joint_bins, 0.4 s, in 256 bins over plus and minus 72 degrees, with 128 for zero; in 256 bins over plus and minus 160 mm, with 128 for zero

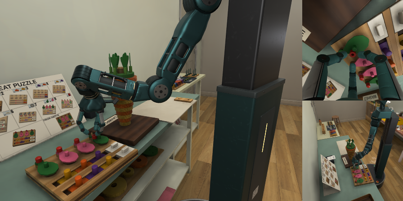R joints -62 22 89 -43 -114 -85, 339 336 845, 6 8 -99, -67 74 2, 33, tips 0 -25 153, 21 12 152, -21 12 153. Torso joints 682. Base. Camera -342 603 1185, 72 -62 -30, -66 -75 -3

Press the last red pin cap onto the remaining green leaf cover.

129 130 118 130 131 130 57 128 128 128 128 128 128 128 128 128 128 128 128 128
